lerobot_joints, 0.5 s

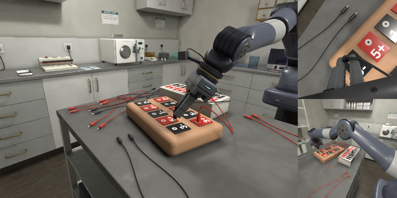R joints 4 72 27 -23 57 46, 812 -128 971, 39 -35 -85, -67 -75 0, 10. Torso joints 549. Base. Camera 1168 160 1170, -61 -72 -34, -77 64 2
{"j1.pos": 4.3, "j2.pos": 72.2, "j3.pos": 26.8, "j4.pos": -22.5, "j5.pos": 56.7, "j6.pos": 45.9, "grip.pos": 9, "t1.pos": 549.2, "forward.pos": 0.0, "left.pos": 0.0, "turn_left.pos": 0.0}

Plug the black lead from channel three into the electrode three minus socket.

{"j1.pos": 4.3, "j2.pos": 72.7, "j3.pos": 28.8, "j4.pos": -23.0, "j5.pos": 54.2, "j6.pos": 47.0, "grip.pos": 0, "t1.pos": 549.2, "forward.pos": -0.2, "left.pos": 0.0, "turn_left.pos": 0.0}
